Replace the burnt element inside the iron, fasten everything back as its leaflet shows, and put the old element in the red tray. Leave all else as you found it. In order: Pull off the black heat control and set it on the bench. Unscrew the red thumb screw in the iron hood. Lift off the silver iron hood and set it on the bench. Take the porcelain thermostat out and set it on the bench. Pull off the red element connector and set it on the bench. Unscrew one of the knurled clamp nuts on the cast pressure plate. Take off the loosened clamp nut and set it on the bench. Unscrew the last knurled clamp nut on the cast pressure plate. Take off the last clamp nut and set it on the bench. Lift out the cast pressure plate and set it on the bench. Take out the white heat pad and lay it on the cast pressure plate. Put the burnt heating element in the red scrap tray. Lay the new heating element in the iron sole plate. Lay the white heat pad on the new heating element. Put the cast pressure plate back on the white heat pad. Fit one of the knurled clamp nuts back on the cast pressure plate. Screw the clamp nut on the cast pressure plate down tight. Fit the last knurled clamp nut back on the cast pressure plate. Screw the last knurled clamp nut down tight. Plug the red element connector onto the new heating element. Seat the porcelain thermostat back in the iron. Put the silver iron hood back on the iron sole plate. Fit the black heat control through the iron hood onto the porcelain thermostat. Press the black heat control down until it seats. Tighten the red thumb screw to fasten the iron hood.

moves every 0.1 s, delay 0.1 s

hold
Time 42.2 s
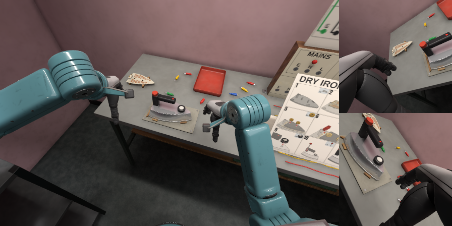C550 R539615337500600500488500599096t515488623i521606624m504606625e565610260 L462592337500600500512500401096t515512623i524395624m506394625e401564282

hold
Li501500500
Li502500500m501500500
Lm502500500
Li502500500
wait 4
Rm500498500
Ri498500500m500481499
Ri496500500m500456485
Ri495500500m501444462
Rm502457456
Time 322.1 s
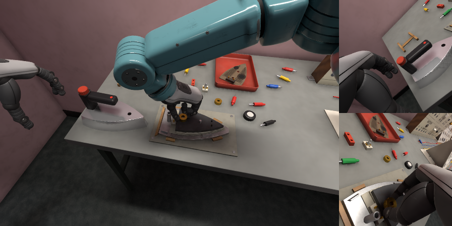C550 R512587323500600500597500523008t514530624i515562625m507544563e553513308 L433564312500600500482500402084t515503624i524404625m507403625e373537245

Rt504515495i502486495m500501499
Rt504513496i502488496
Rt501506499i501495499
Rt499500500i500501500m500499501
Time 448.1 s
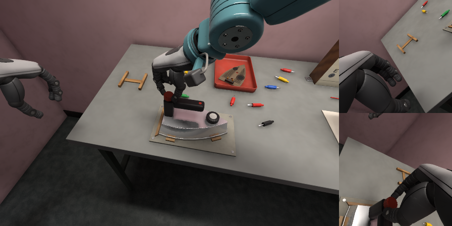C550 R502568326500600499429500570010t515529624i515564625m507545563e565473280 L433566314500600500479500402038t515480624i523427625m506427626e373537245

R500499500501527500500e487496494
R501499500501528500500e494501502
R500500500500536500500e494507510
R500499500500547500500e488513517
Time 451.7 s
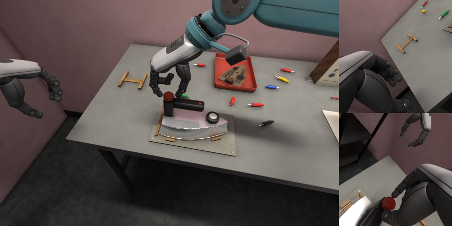C550 R502567326501600500401501485018t515524624i515570625m506544574e591526307 L433565314500600500479500402038t515480624i523427625m506427626e373537245

R499500500500444500500
R500501500500443500500e450508513
R500501500500443499500
R500500500501443499500
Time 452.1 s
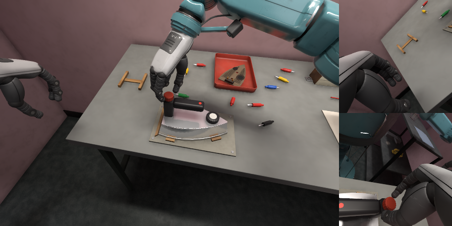C550 R502567326499600500444499417018t515524624i515570625m506544574e572531312 L433565314499600500479500402038t515480624i523427625m506427626e373537245

R499501500501443499500e443488500
R500500500501445499500e448475495
R500498500501462498500e465478493
R501499500501484498500
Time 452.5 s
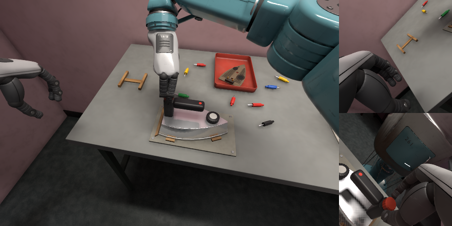C550 R502567326499600499513499401018t515524624i515570625m506544574e552524311 L433565314500600500479500402038t515480624i523427625m506427626e373537245

R501501501
hold
hold
R500501500501500500500t500504500i500496500
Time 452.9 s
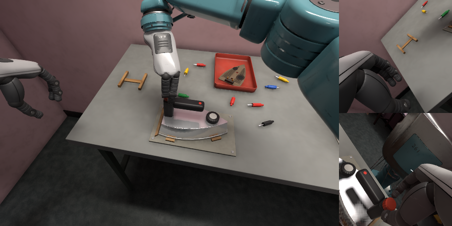C550 R502567326500600500516500401018t515524624i515570625m506544574e551524311 L433565314500600500479500402038t515480624i523427625m506427626e373537245

R500503500
R500503500t500504500i500495500
R500501500500501500500t500504500i500495500
R500500500500502500500t500499500i500499500
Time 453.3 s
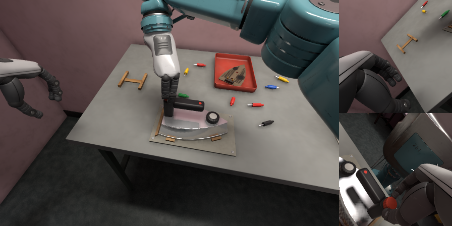C550 R502568326500600500515500401012t516528624i515566626m506544574e551524311 L433565314500600500479500402038t515480624i523427625m506427626e373537245

R500501500500506500500t500505499i501494499m500500499
R500501500500525500500t501511497i502489496m500500497e521500503
R500500501500545500500t501516496i502485495
R501500501500555500500m500500497e553497501
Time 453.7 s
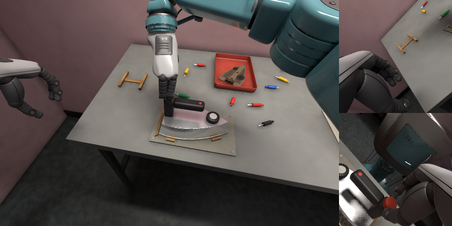C550 R502568326501600501481501402010t515529624i516564625m506544572e560525312 L433565314500600500479500402038t515480624i523427625m506427626e373537245

R501500501500557500500i501485496m500500497
R501500501500557500500t503514496m500500497e557491491
R500500501500557501500m500500497
R500500501500557501500m500500497e547480482
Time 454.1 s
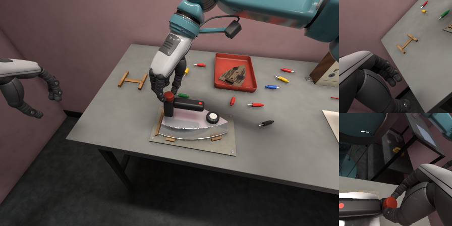C550 R502568326502600500415502447009t515530624i515565625m506544569e582521309 L433565314500600500479500402038t515480624i523427625m506427626e373537245

R501500501500556501500
R500499500500551501500m500500497e522460478 Le500500500
R500499500500546501500
R500499501501542501500m500500497e493448477
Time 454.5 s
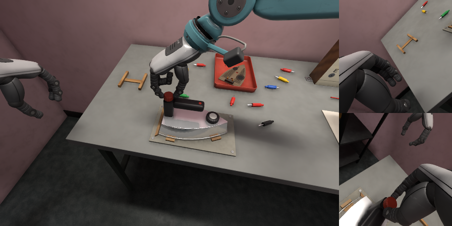C550 R502568326501600499402501519010t515529624i515564625m506544565e592506301 L433565314500600500479500402038t515480624i523427625m506427626e373537245

R500499500501538501500
R501499500500536501500
R501500500499537500500m500501499e478472487
R500500500500541500500e483494501
